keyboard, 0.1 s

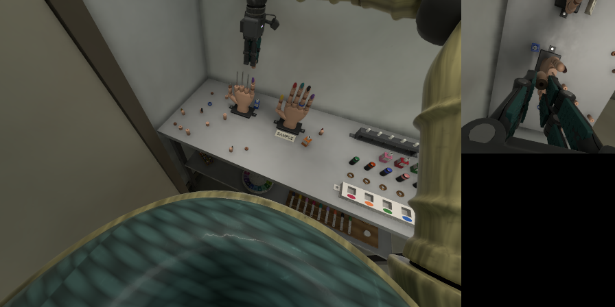R 85 352 711, 1 100 0, -44 0 -90, 17. Camera 1367, 0 83 56, 100 0 0

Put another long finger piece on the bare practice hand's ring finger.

> a4 f2 s6 x17
